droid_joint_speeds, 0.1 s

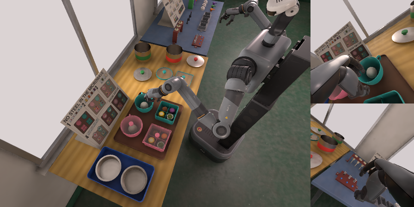R joints -16 52 35 130 75 -72 -8, 468 -419 237, 24 8 -97, 91 34 25, 26, tips 17 17 123, 26 76 125, 6 43 74, -13 41 66. L joints -25 42 25 132 31 -82 37, 401 503 142, 2 -1 -100, -85 -53 -1, 38, tips 17 -20 124, 26 -74 125, 6 -74 125, -13 -40 66. Torso joints 628. Base. Camera -39 942 1026, 39 -40 -83, -73 -69 -1

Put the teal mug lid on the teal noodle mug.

[0.00, 0.00, 0.00, 0.00, 0.00, 0.00, 0.00, 0.73, 0.000, 0.000, 0.000, 0.000, 0.000, 0.000, 0.000, 0.000, 0.000, 0.000, 0.000, 0.000, 0.53, 0.19, -0.66, -0.03, -0.27, -0.24, 0.42, 0.61, 0.000, 0.000, 0.000, 0.000, 0.000, 0.000, 0.000, 0.000, 0.000, 0.000, 0.000, 0.000, 0.000, 0.000, 0.000, 0.00]
